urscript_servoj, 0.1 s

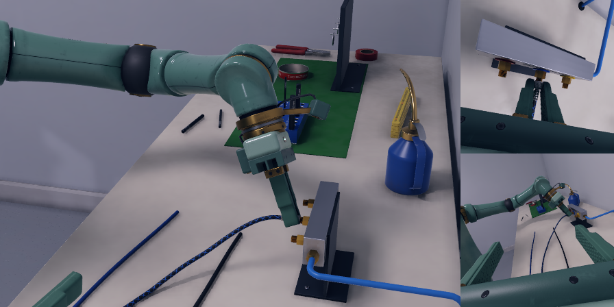R joints 27 38 20 116 -90 100 -66, 433 -249 238, 20 98 -7, 97 -21 -11, 110. L joints 83 32 -64 85 -133 86 21, 649 123 89, 37 -37 -85, -8 -92 37, 12. Torso joints 250. Camera 701 -674 568, -16 89 -43, 99 17 -1
servoj([0.4642, 0.6653, 0.3502, 2.0331, -1.5695, 1.7484, -1.1473]) # right
rq_move(0) # right
servoj([1.4552, 0.5671, -1.1123, 1.4856, -2.3216, 1.5073, 0.3751]) # left
rq_move(227) # left
set_torso([0.250])

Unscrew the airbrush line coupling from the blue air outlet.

servoj([0.4636, 0.6655, 0.3513, 2.0324, -1.5688, 1.7491, -1.1485]) # right
servoj([1.3649, 0.5916, -1.0079, 1.4807, -2.2110, 1.4191, 0.3566]) # left
rq_move(255) # left
